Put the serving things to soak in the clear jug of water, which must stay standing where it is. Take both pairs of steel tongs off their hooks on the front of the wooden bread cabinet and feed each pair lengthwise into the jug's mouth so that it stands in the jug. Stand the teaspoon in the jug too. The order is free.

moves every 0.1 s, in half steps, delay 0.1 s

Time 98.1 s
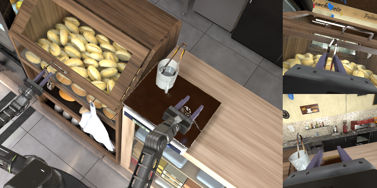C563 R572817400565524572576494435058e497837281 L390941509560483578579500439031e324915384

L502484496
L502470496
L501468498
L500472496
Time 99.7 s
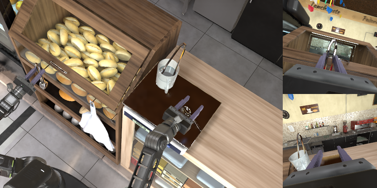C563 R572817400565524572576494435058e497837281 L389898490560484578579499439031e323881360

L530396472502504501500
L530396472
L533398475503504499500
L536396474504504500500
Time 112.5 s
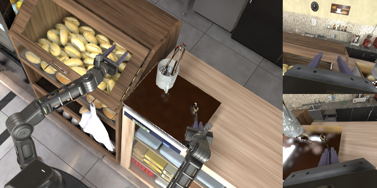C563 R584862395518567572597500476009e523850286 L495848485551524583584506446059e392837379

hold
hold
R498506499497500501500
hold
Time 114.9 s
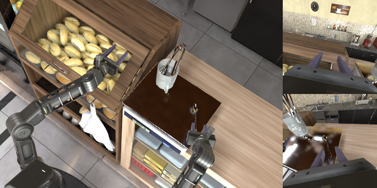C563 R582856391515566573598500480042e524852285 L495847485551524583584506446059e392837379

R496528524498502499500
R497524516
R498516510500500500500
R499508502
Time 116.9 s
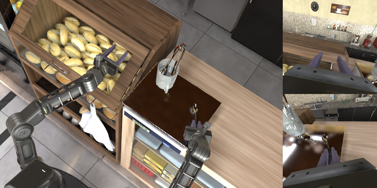C563 R582862396516566573598500479013e526854285 L495847485551524583584506446059e392837379

hold
R499502497498500499497
hold
R499502497499500502497
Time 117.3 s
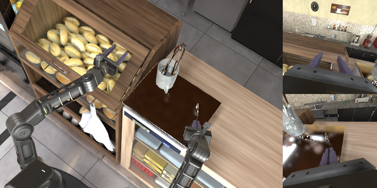C563 R582862396516567573598500479002e526854285 L495847485551524583584506446059e392837379

hold
hold
R499502497498500499505
hold
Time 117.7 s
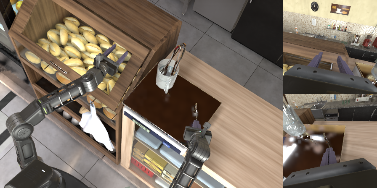C563 R582862396515567573598500479001e526854286 L495847485551524583584506446059e392837379

hold
R499502497500500500500
hold
hold
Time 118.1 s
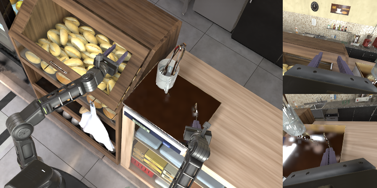C563 R582862396515567573598500479002e526854286 L495847485551524583584506446059e392837379

R497490492
R494478484
R491466476
R493462471
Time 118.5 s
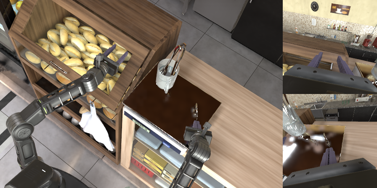C563 R582859394515567573598500479002e525853285 L495848485551524583584506446059e392837379

R494474480
hold
hold
hold
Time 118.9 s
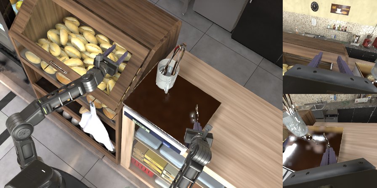C563 R581855391515567573598500479002e524852285 L495847485551524583584506446059e392837379

R497494501500498491500
R495490502499494482500
R493486506499492473500
R492482507497490468500
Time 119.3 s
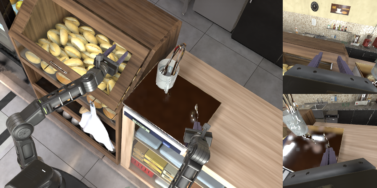C563 R581854392521565573598488483002e522851283 L495847485551524583584506446059e392837379

R492480507495488467500
R491478509495488467500
R491476511495488467500
R490472508495490467500
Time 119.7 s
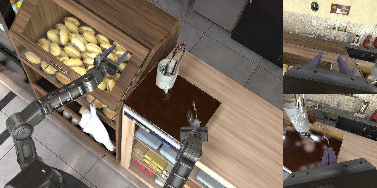C563 R580850394529562572594466492002e519848283 L495847485551524583584506446059e392837379

R489470510495490467500
R489470510495488467500
R488470512492488468500
R488468512492488468500
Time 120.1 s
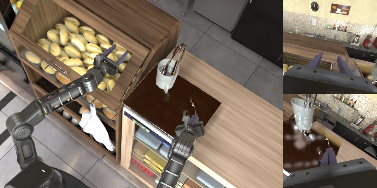C563 R577843397539557573580441503002e516846283 L495847485551524583584506446059e392837379

R487464514492488468500
R486464516492490468500
R486464516491490467500
R484464515491488467500
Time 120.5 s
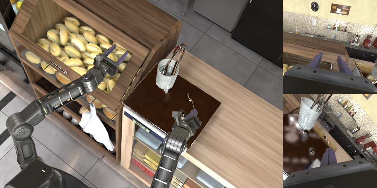C563 R575837400545552573565425513002e514845285 L495847485551524583584506446059e392837379

R484462517491488467500
R484462517491490467500
R484462517490490469500
R484462517488490468500
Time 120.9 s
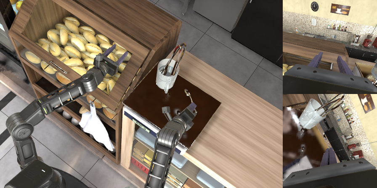C563 R572828404551545573543413524002e514844289 L495847485551524583584506446059e392837379

R483462519488490468500
R480462520488490468500
R480464520488490468500
R480462520488490468500
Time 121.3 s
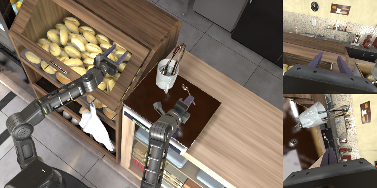C563 R569820409556540573518409536002e514844294 L495847485551524583584506446059e392837379

R479464521488490468500
R479466521488490468500
R479466521488490468500
R477468522485490469500
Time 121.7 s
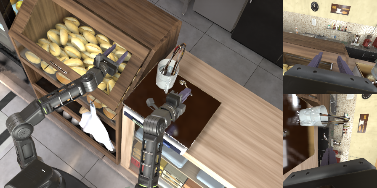C563 R564812415559532574490412547002e513844300 L495847485551524583584506446059e392837379

R477472522485490469500
R476472524487490470500
R476474524487490470500
R474476523485490469500
